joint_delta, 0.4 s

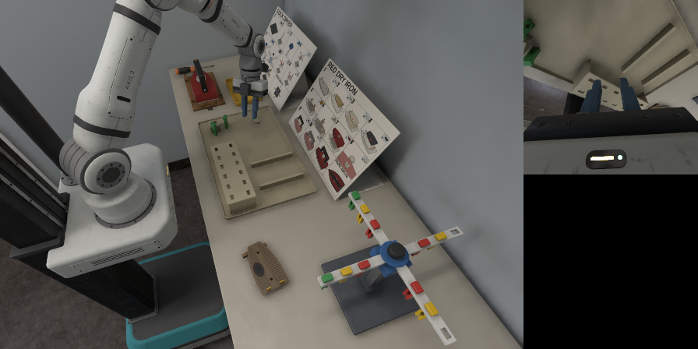R joints -34 39 99 -9 60 -6, 484 245 169, -18 -28 -94, 72 -69 7, 28. Torso joints 569. Base. Camera 305 -519 811, 16 60 -78, 95 -31 -4

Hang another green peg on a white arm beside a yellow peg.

R384587387539569502500 B500500500
